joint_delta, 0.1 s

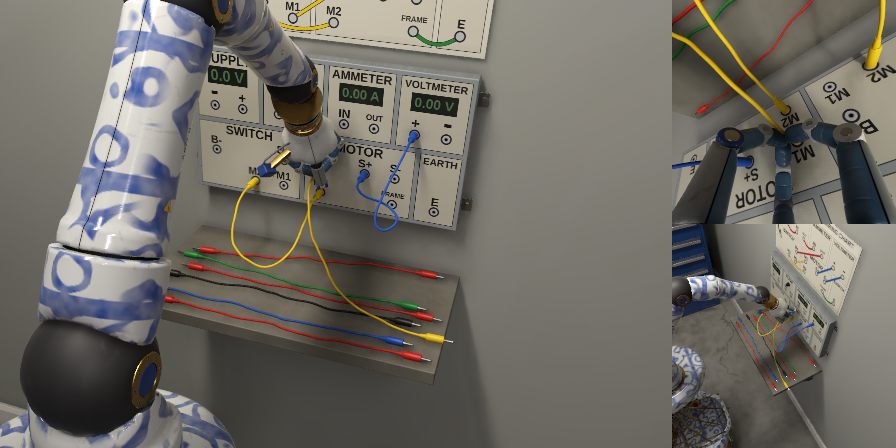R joints -2 28 -2 95 1 22 -30, 683 6 1009, 58 0 -82, 71 50 50, 1, tips 0 -3 134, 11 3 133, -9 4 132. Torso joints 520. Base. Camera -290 -312 1456, 85 25 -47, 30 -95 5

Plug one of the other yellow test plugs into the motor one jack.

R499502499496499499501501t500494498i500503499m498501499
